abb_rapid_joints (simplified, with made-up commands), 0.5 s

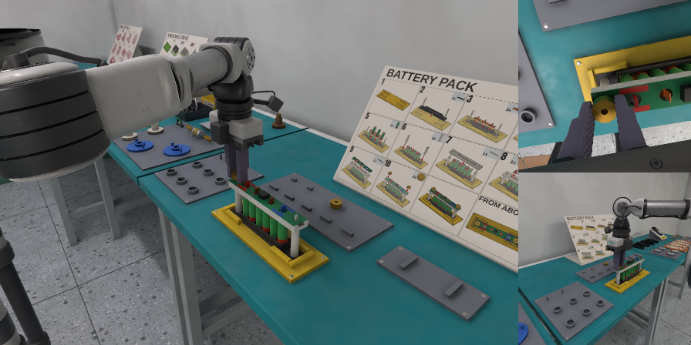R joints 94 98 -84 130 -80 89 34, 561 -173 94, 0 0 -100, 4 -100 0, 23. Torso joints 587. Base. Camera 230 -702 409, 53 72 -45, 80 -59 -1
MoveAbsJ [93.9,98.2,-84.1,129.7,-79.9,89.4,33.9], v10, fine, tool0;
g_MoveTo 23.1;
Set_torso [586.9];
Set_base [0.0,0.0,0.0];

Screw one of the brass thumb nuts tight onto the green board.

MoveAbsJ [93.8,99.2,-84.6,129.6,-79.6,88.3,45.9], v10, fine, tool0;
g_MoveTo 12.7;
Set_base [-0.1,0.2,0.0];
